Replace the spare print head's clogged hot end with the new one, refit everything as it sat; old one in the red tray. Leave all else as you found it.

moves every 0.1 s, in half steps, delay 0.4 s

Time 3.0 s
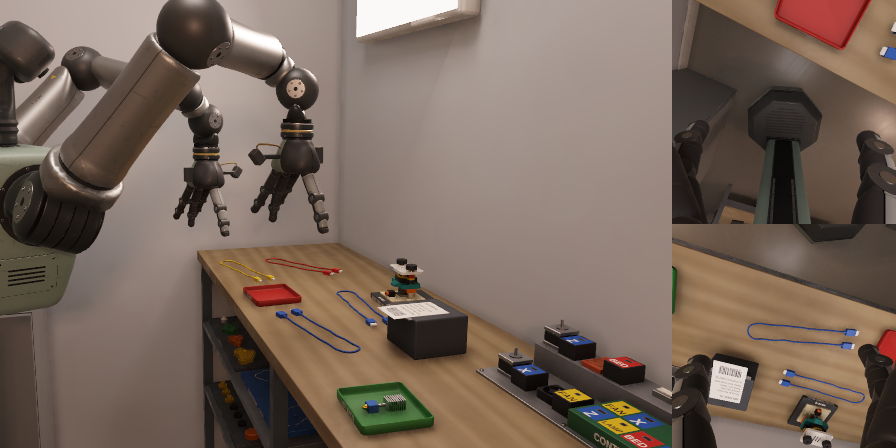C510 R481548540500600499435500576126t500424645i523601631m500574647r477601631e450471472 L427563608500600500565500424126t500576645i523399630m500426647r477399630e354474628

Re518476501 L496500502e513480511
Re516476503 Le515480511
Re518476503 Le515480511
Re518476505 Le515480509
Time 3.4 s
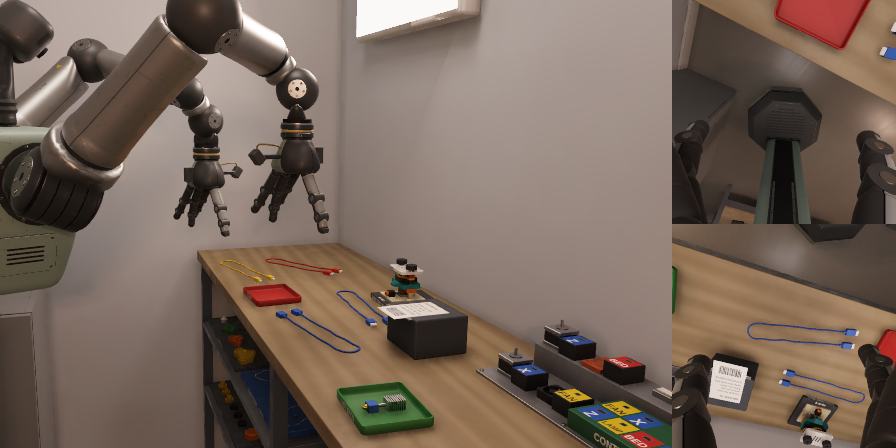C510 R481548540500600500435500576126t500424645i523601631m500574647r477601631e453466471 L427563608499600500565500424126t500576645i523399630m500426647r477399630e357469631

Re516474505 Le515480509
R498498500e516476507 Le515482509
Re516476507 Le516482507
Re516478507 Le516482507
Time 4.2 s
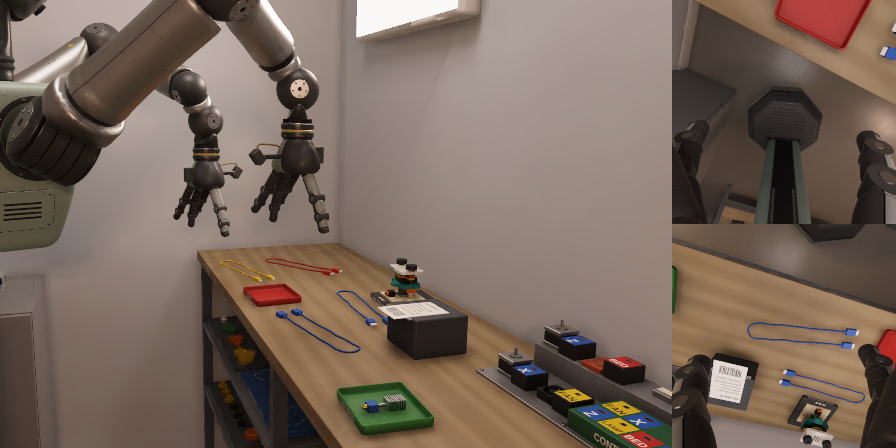C510 R481548540500600500435500576126t500424645i523601630m500574647r477601630e459456471 L426563609499600500565500424126t500576645i523399630m500426647r477399630e362460635

Re506492506 L496496502e506494502
Le506496500
hold
hold
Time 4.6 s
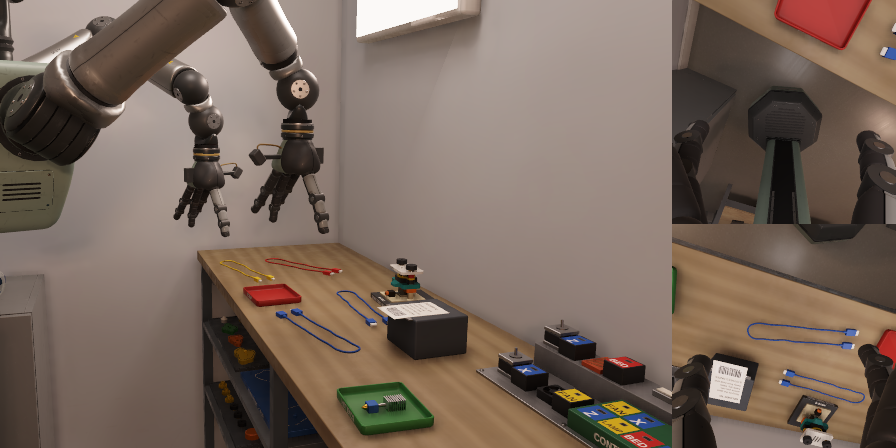C510 R481548540500600500435500576126t500424645i523601630m500574647r477601630e462452471 L427563608499600500565500424126t500576645i523399630m500426647r477399630e364457636

L498498500
hold
hold
hold
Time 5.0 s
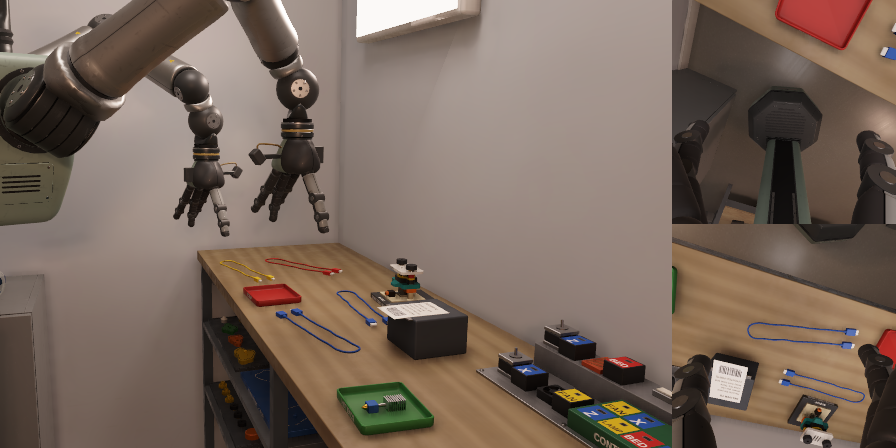C510 R481548540500600500435500576126t500424645i523601630m500574647r477601630e462451471 L427563609500600500565500424126t500576645i523399630m500426647r477399630e365456636

hold
R498496498500502498500
R502494494500504498500
R507492488502504500500
R509490485502506498500
R513488479502510498500e493496483
R516488475504512498500e489494479
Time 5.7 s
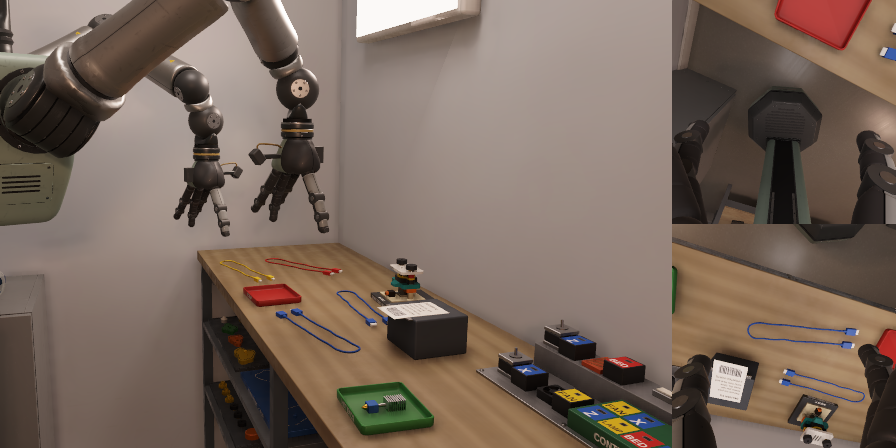C510 R481548540501600500436501577126t500424645i523602630m500574647r477602630e462451471 L427563609500600500565500424126t500576645i523399630m500426647r477399630e365456636

R518486473504512498500e490498473
R518486469504514498500e490502469
R518484465506516498500e488504465
R519486463506516498500e487504461
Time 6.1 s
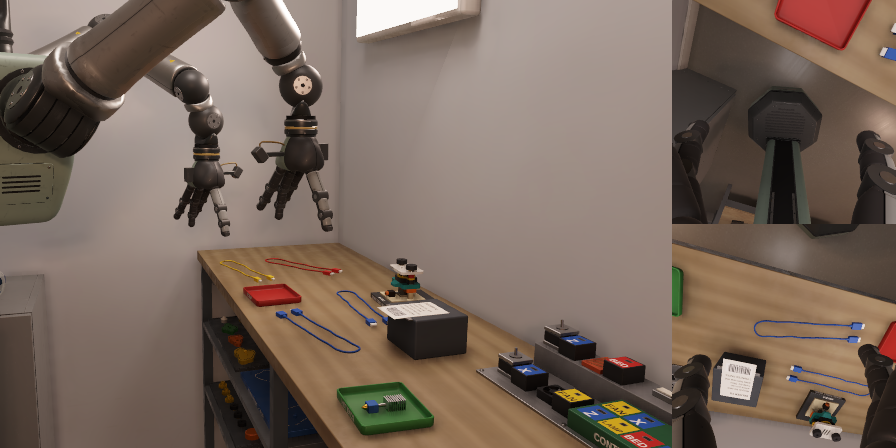C510 R484546536501600502440499580126t500424645i523602630m500574647r477602630e460451466 L427563609500600500565500424126t500576645i523399630m500426647r477399630e365456636

R519488459508518501500e485508459
R517488457508520501500e485512455
R515490459510520501500e485516455
R513494459512520503500e483520453
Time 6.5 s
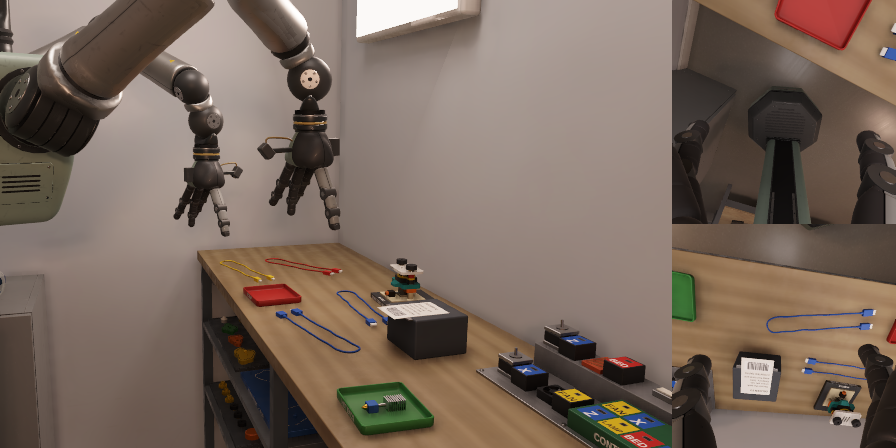C510 R489543530503600506449496586126t500424645i523602630m500574647r477602630e457452457 L427563609500600500565500424126t500576645i523399630m500426647r477399630e365456636

R511498461512520503500e483526453
R509502463512520505500e485530453
R504506466514518507500e487534457
R500510472516518507500e487542455
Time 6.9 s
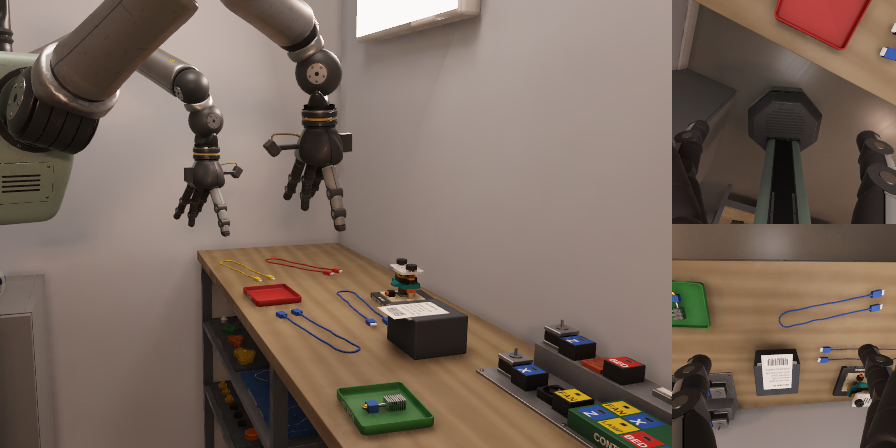C510 R493542521503599513462489592126t500424645i523602630m500574647r477602630e453456446 L427563609500600500565500424126t500576645i523399630m500426647r477399630e365456637

R495514480515518509500e491546459
R493518485515516511500e494550466
R490520495517512511500e496554470
R488524505517512511500e500560474
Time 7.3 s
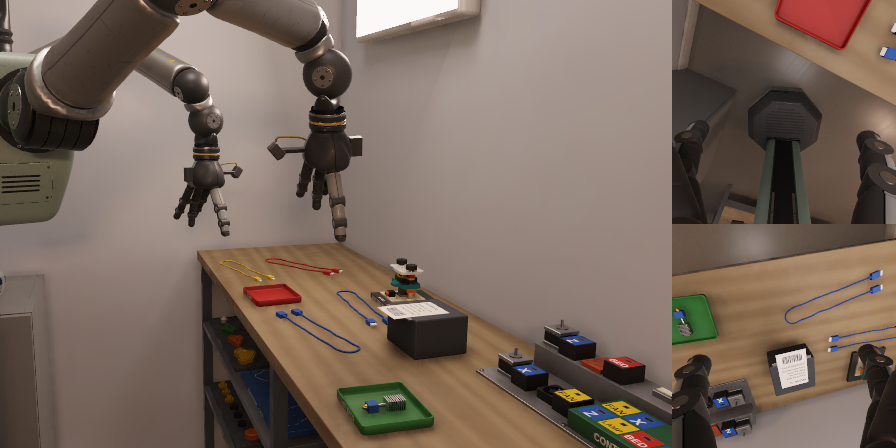C510 R495543513501597523477478595126t500424645i523602630m500574647r477602630e450464435 L427563609500600500565500424126t500576645i523399630m500426647r477399630e365456637

R483524513517510513500e505560482
R481528521517508515500e509564487
R478530529515510517500e513564493
R478532533511512519500e518564501
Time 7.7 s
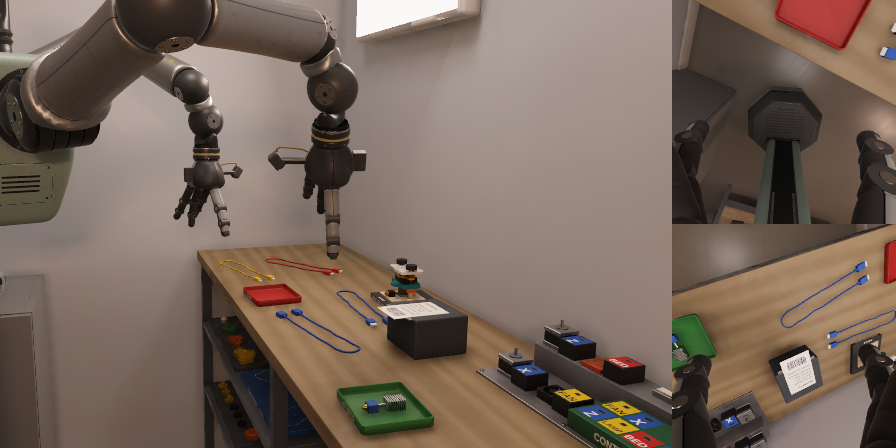C510 R494547511496593535490464593126t500424645i523602630m500574647r477602630e449476427 L427563609500600500565500424126t500576645i523399630m500426647r477399630e364457637

R478530535509512519500e521566509
R473530538507514521500e523562516
R473528544502512522500
R471526548500510522500
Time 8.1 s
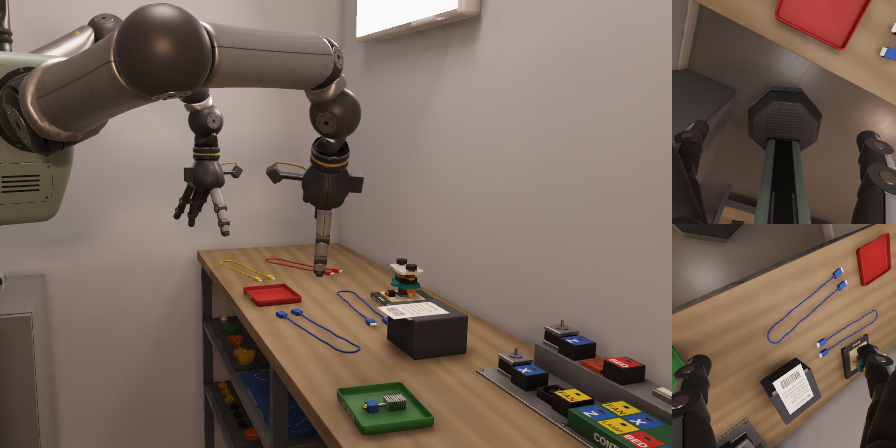C510 R491554516489588547502453588126t500424645i523602630m500574647r477602630e451489426 L427563609500600500565500424126t500576645i523399630m500426647r477399630e365456637

R468524552499508520500e532542534
R468520554497506518500e533532538
R468514554495504516500e537526545
R468512554493502514500e537520549
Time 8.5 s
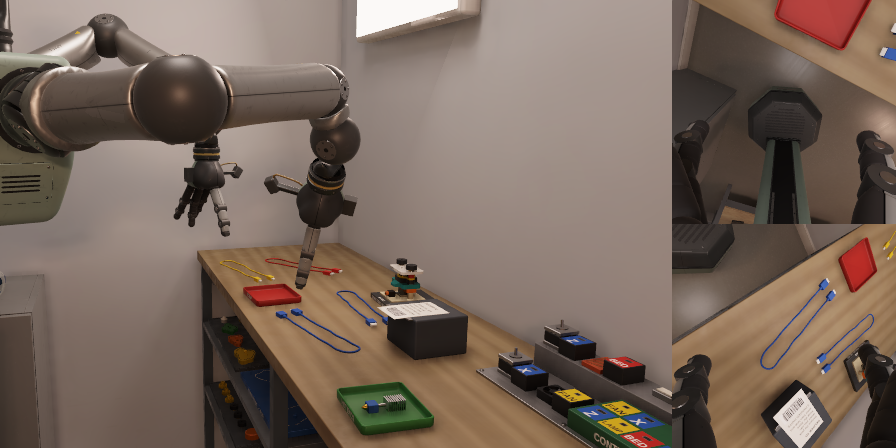C510 R486561525479583551518452586126t500424645i523602630m500574647r477602630e456501430 L427563609500600500565500424126t500576645i523399630m500426647r477399630e364456637

R470508550491502511500e537512551
R473506548487502507500e532502552
R473504544486502505500e534492554
R475502538486500503500e532488554
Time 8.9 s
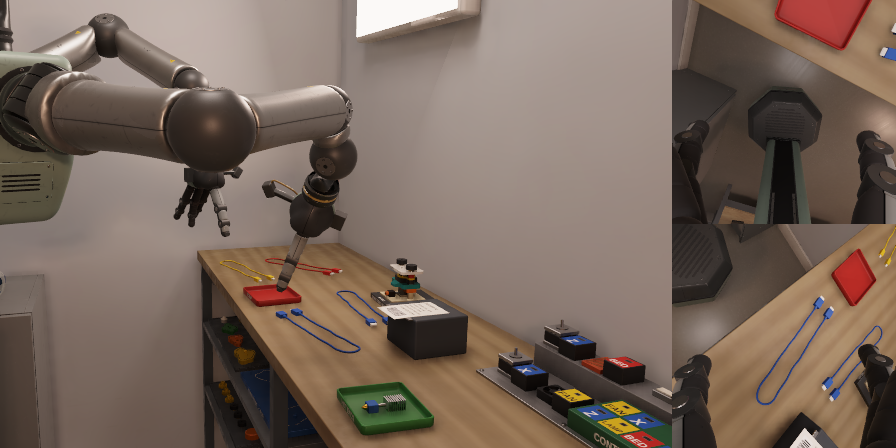C510 R479565537471581550528457586126t500424645i523602630m500574647r477602630e463506439 L427563609500600500565500424126t500576645i523399630m500426647r477399630e365456637

R480500533484500501500e526482554
R484498529484502499500e526476552
R488496523482502497500e524466552
R493496518482504495500e521464552
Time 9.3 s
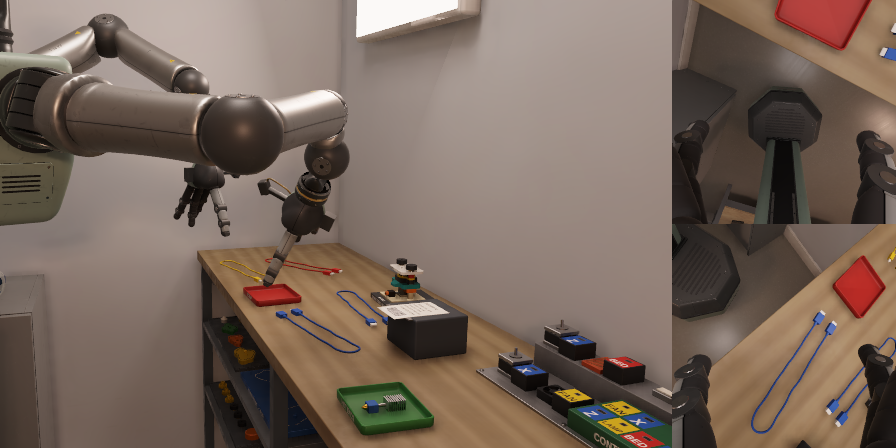C510 R474567547466584543531467589126t500424645i523602630m500574647r477602630e470505449 L427563609500600500565500424126t500576645i523399630m500426647r477399630e364456636

R499494514482504493500e517462547 Le504502500
R503494508483504491500e511460547
R508490505483506489500e507458541
R510484501483508489500e505454538
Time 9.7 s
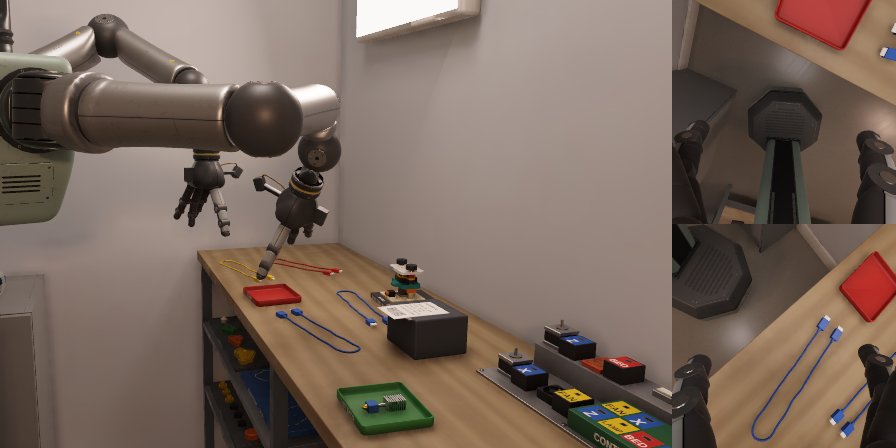C510 R471567552468589532532478592126t500424645i523602630m500574647r477602630e474499460 L427563609500600500565500424126t500576645i523399630m500426647r477399630e365456637

R512486497483508487500e504456536
R514486495485508487500e502460532
R519486493485508487500e500460530
R519484491487508487500e496458526
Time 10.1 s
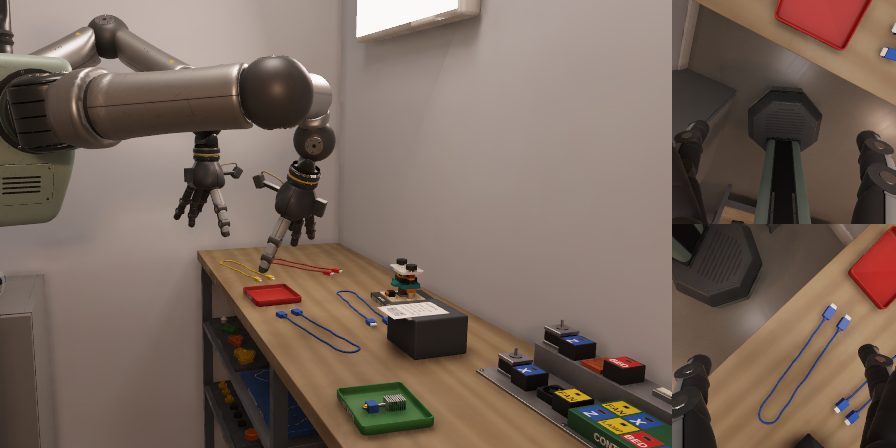C510 R473566554475594521535488593126t500424645i523602630m500574647r477602630e476489468 L427563609500600500565500424126t500576645i523399630m500426647r477399630e364457636

R519484489489508487500e494460524
R517482489489508487500e495464520
R517482489491508489500e493464520
R517484489491508489500e493470516
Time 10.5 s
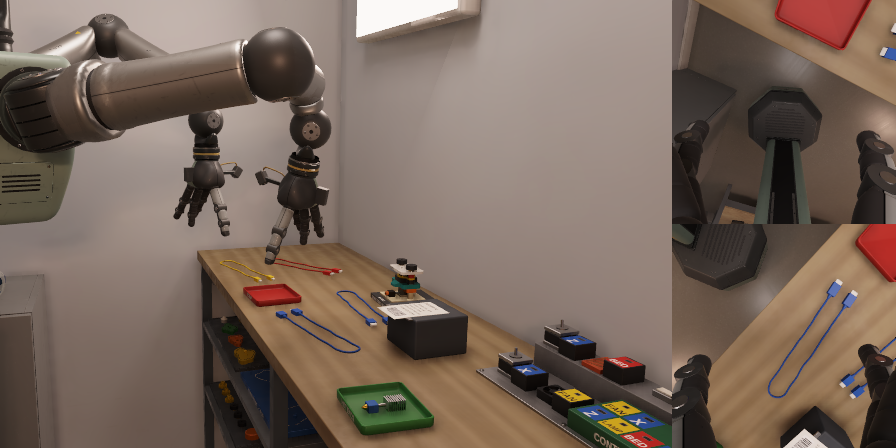C510 R478563552485598511540496592126t500424645i523602630m500574647r477602630e476480473 L427563609500600500565500424126t500576645i523399630m500426647r477399630e365456637

R515486491493506491500e495478516
R511488493495504492500e495480514
R509488493496504494500e495484510
R504490494496504496500e497488510
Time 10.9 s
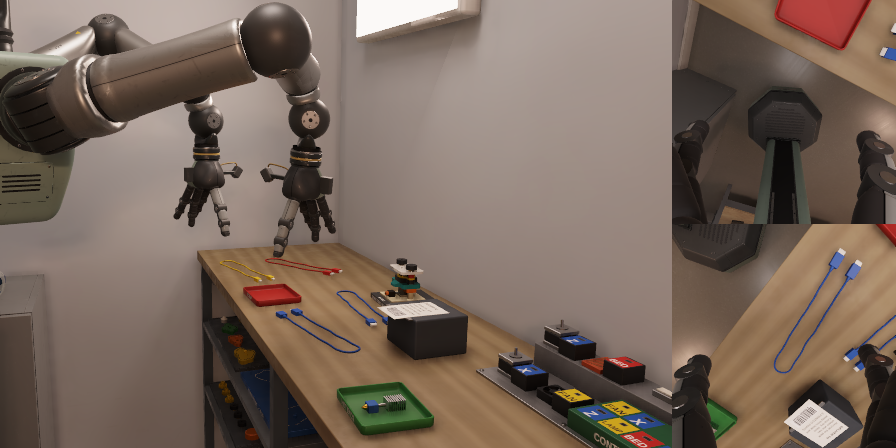C510 R483560550493600505545499589126t500424645i523602630m500574647r477602630e474473476 L427563609500600500565500424126t500576645i523399630m500426647r477399630e365456637

R502492496496502496500
hold
hold
hold
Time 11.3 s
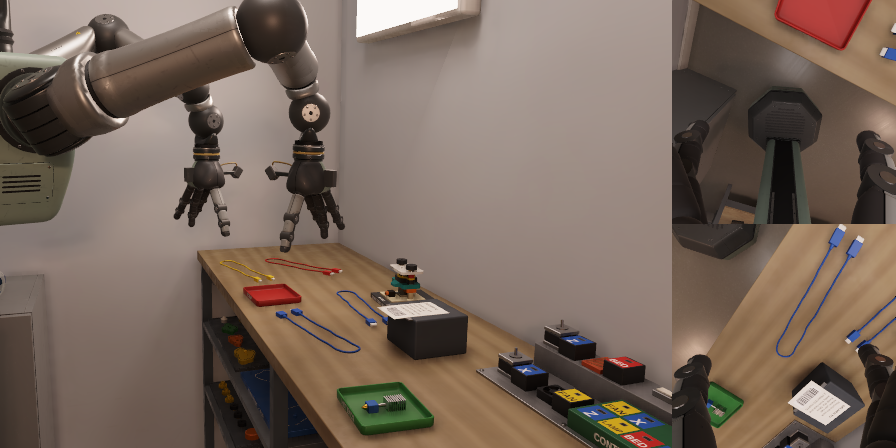C510 R486558548499600501548500588126t500424645i523602630m500574647r477602630e473469477 L427563609500600500565500424126t500576645i523399630m500426647r477399630e365456636

hold
hold
R494498500
R494496500
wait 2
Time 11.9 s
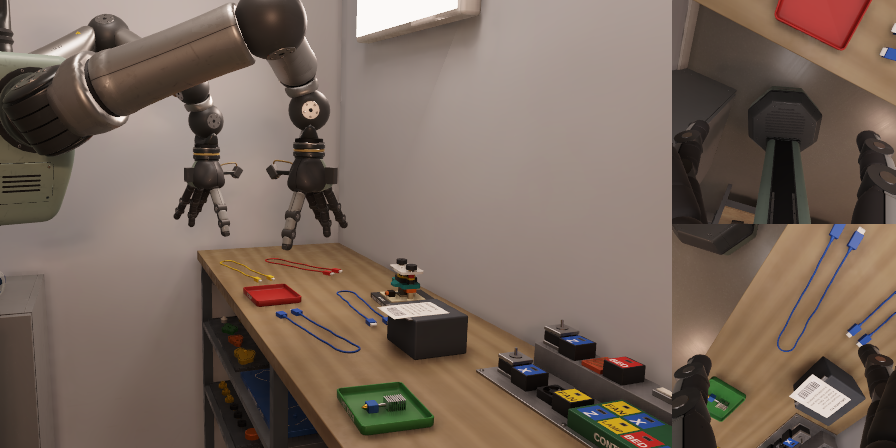C510 R486557548500600500549500587126t500424645i523602630m500574647r477602630e473469478 L427563609500600500565500424126t500576645i523399630m500426647r477399630e365456637

hold
B502500500
B509500499
B519500498
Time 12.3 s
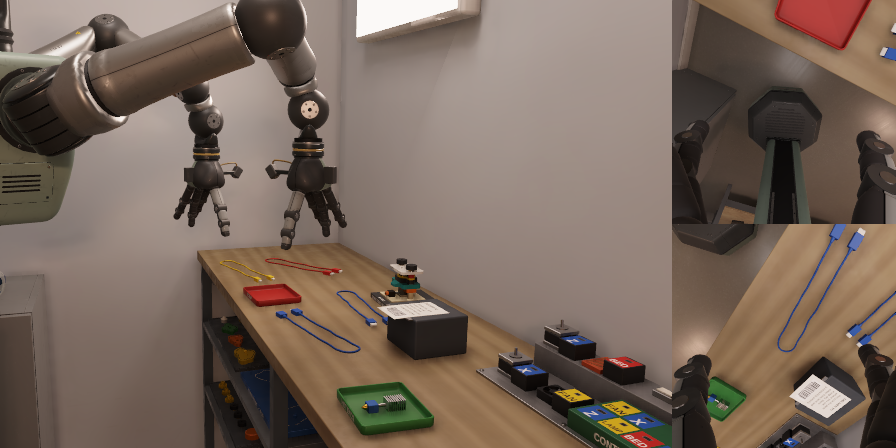C510 R486557548500600500549500587126t500424645i523602630m500574647r477602630e473469478 L427563609500600500565500424126t500576645i523399630m500426647r477399630e365456637

B530499497
B539499497
B544499497
B548499496
B548499495
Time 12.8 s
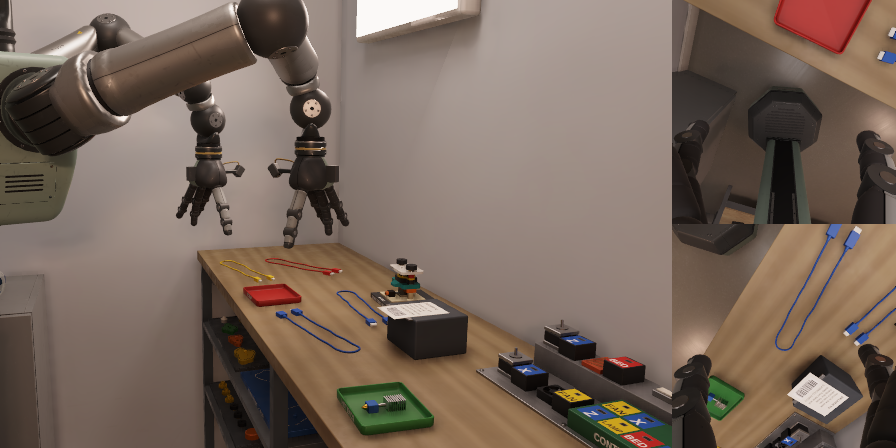C510 R489556550500600500549500587126t500424645i523602630m500574647r477602630e479469482 L430562611500600500564500423126t500576645i523399630m500426647r477399630e371457641

B546499496
B541499496
B536499497
B526500498
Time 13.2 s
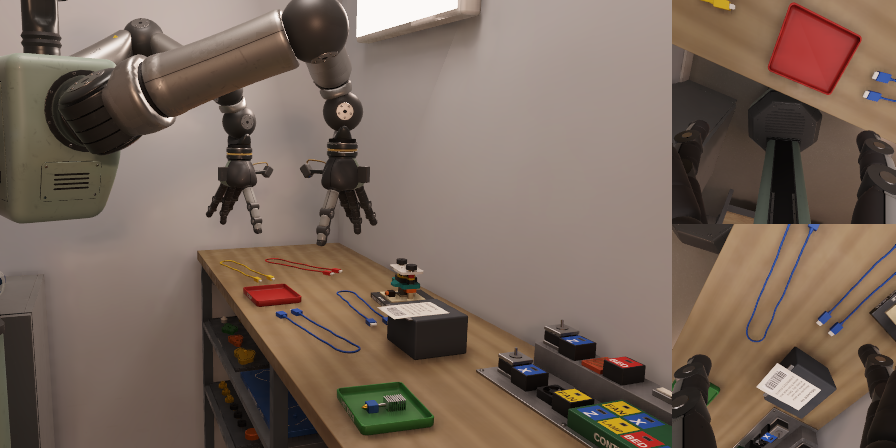C510 R506557562500600500550500587126t500424645i523602630m500574647r477602630e494469493 L448563624499600500564500423126t500576645i523399630m500426647r477399630e388456654

B517500499
hold
hold
hold
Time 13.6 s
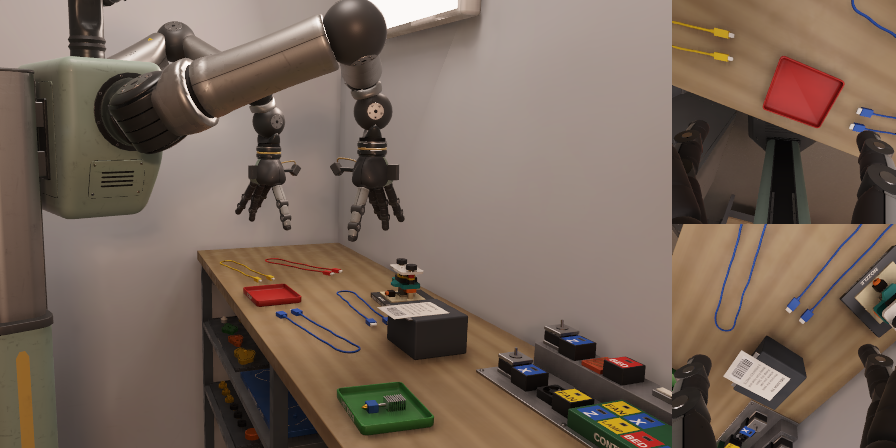C510 R520557571500600500551500586126t500424645i523602630m500574647r477602630e505469501 L462563633499600500563500422126t500576645i523399630m500426647r477399630e401456663

hold
hold
hold
R498500502
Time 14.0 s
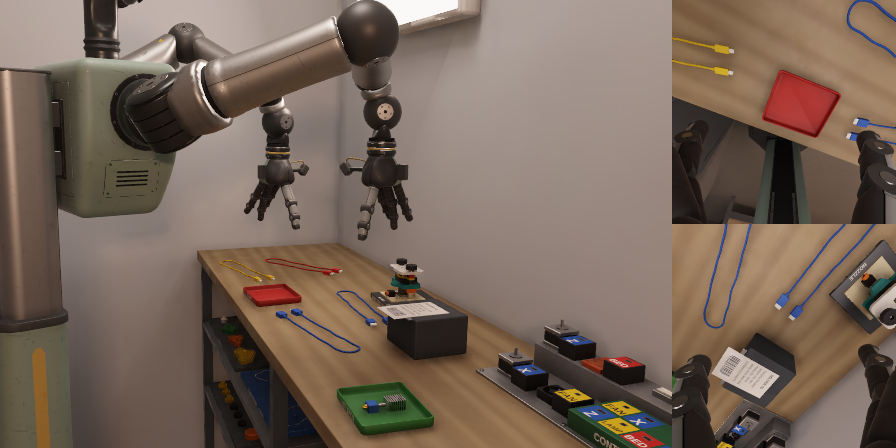C510 R521557572500600500551500586126t500424645i523602630m500574647r477602630e507469502 L464563634500600500563500422126t500576645i523399630m500426647r477399630e402456664

hold
L494496498
hold
R498500502t500502500i500501499m500498500r500501499 L496498502500498500500t500498500m500502500
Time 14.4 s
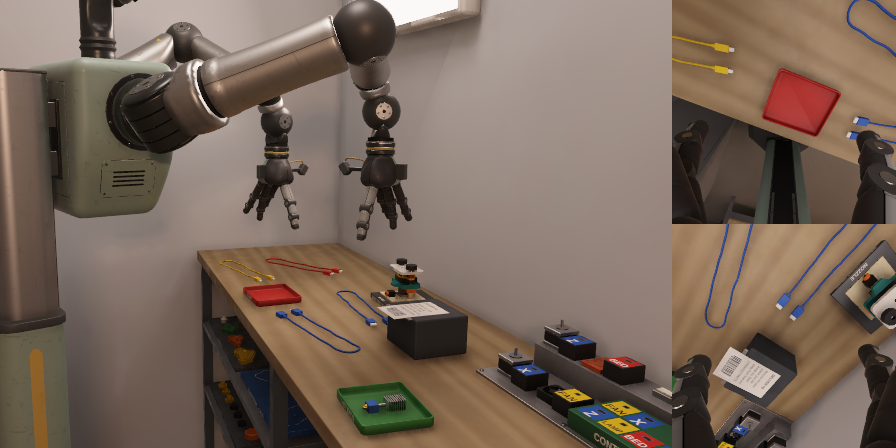C510 R522557572500600500551500586126t500424645i523602630m500574647r477602630e507469502 L464563635500600500563500422126t500576645i523399630m500426647r477399630e403456664

R503504510t500505500m500495500 L493500510500488500500t500495500m500506500
R511510521t500508500m500492500e500490530 L487498519500472498500t500492500m500509500
R517518537t500510500m500490500e501486548 L476496530500450498500t500490500m500510500
R526524552t500510500m500490500e506496565 L465494544500430500500t500490500m500510500
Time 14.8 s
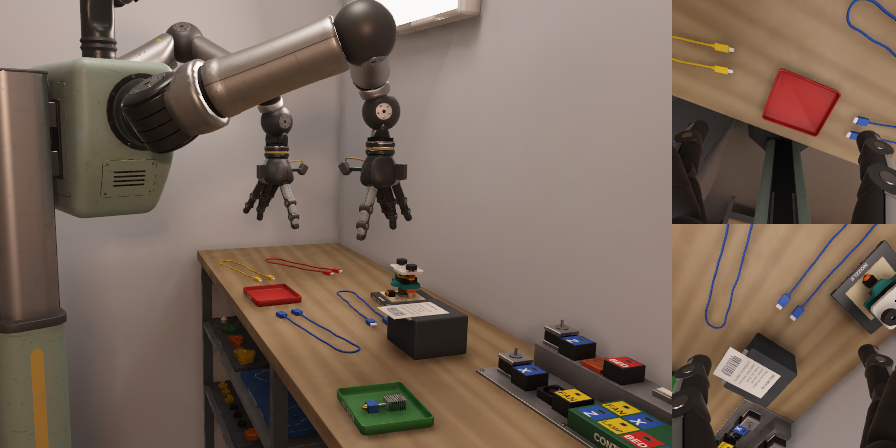C510 R521557572500600500551500586126t500425645i523602630m500574647r477602630e507469502 L464563634500600500563500422126t500575645i523399630m500426647r477399630e403456664

R536534565500498500500t500509500m500490500e508512581 L458494553498414500500t500491500m500510500
R545540577t500507499m500489499e510528593 L454494561498402500500t500493500m500510500
R547542579t500506499m500489499 L454492563500396500500t500494500m500511500
R545542577502498498500t500506500m500489500 L454490563500394502500t500494499m500511500
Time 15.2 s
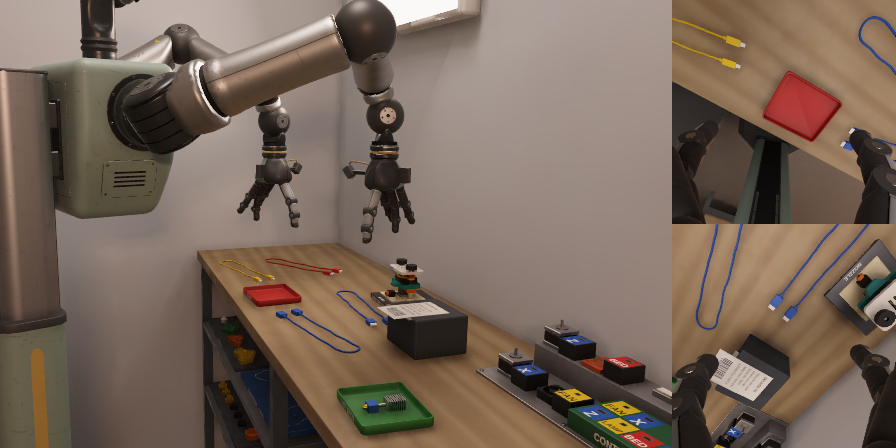C510 R525560578500600500551500586111t500434645i523601631m500563647r477601631e507467511 L461562639500600500582500442111t500566645i523399630m500437647r477399630e397458670

R538534565t500507500m500490500 L454492561500394502500t500493499m500511500e446516532
R530526552t500508500m500489500 L452492561500394500500t500492499m500511500e446516528
R520518535t500509500m500489500 L452492561502396500500t500492500m500511500e446516526
R513510521t500509499m500488500 L452492563500394502500t500491500m500512500e446518524
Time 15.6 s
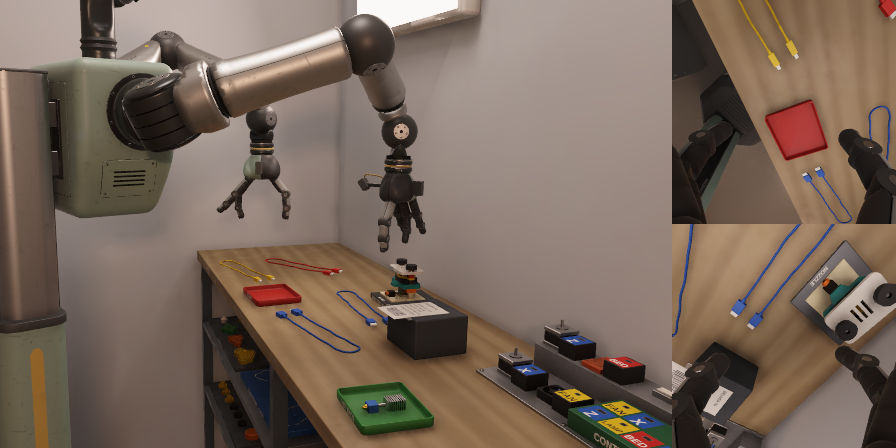C510 R535570594499600499550501587089t500443645i523601631m500550646r477601631e508474531 L451561653500600500599500513090t500558646i523399630m500450647r477399630e384462679

R503504508500498500500t500509500m500489500 L454492563500394502500t500491500m500511500e449510517
R500500502t500509500m500495500 L454490561500394500500t500491500m500505500e451498509
Rt500509500m500496500 L454490559500394500500t500491500m500504500e451502509
Rt500510500 L456492559500398502500t500490500e457512511
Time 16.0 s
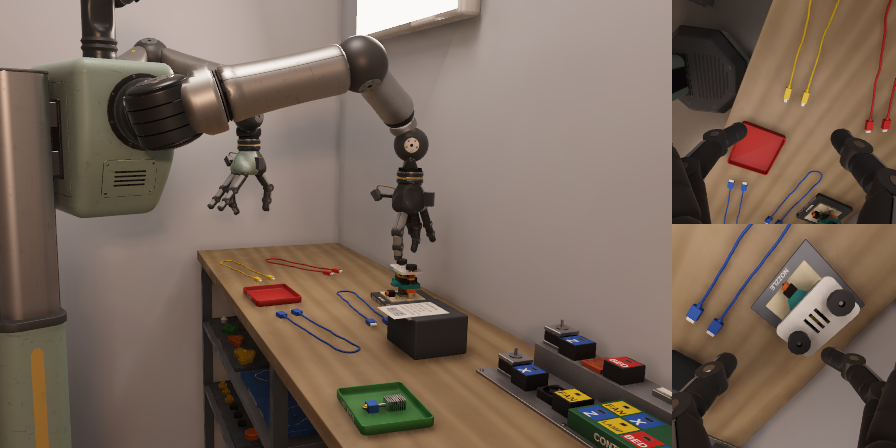C510 R541575604500600500550500587069t500451645i523601631m500537646r477601631e507478543 L442560666500600500561500580069t500549645i523399630m500463647r477399630e371465686

Rt500511500 L460494553500408502500t500489500e465516510
Rt500506499i500501499m500490498r500501499 L467494544500424500500t500494499i500500499m500511497r500499499e472512506
Rt500521494i500499501m500468487r500499501 L476496528502448500500t500480495i500502501m500531488r500502501e484498499
Rt500502500i500502498m500501500r500502498 L485496517502468500500t500498500i500499499m500498500r500499499e496490496
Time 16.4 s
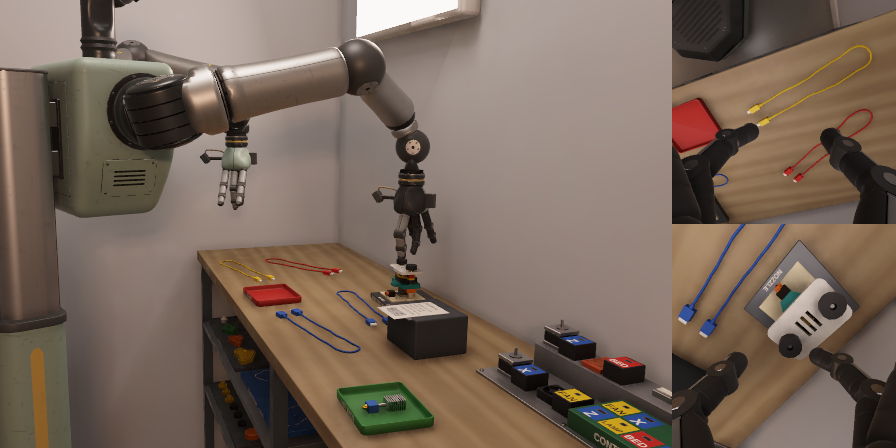C510 R542576605500600499549500587051t500460645i523601631m500529647r477601631e507479544 L432558680501600499486501599051t500540645i523399630m500471647r477399630e359466688

Rt500500501m500511503 L494496506500484500500t500500501i500496496r500497497e504490496
Li500496496r500497498
Rt500497501 Li500496496r500496496
Ri500503497r500503497 Lr500497497
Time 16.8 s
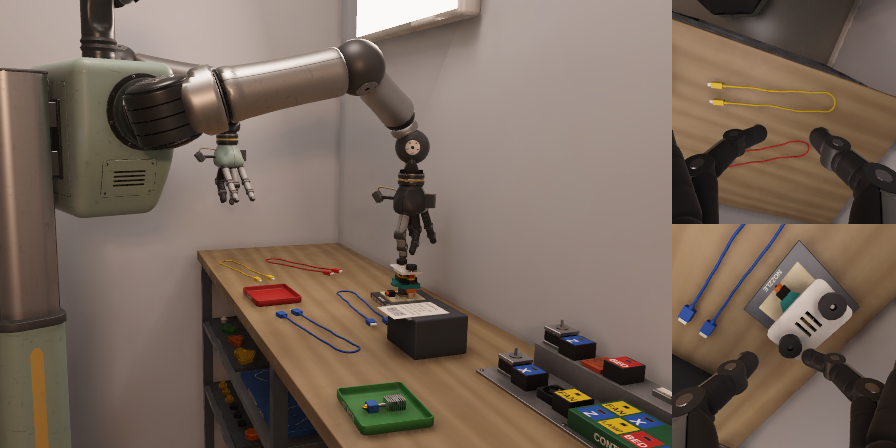C510 R542576605500600499549500587018t500475643i523600631m500511641r477600631e507479544 L426557689500600500440500580019t500526643i523402633m500489641r477401632e353467688

L498498498i500496496r500498498
hold
hold
hold
